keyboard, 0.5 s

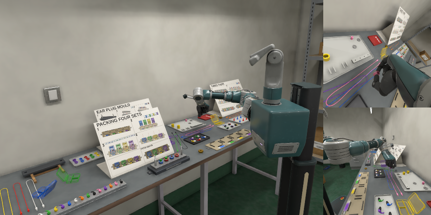R 260 551 1640, -1 100 1, 46 -1 89, 1, tips 18 36 106, 19 58 108, 7 45 63, -10 42 57, -22 42 51. Base. Camera 668, -1 27 96, 100 5 0

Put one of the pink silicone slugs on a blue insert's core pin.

> a44 r1 s113 q13 x1
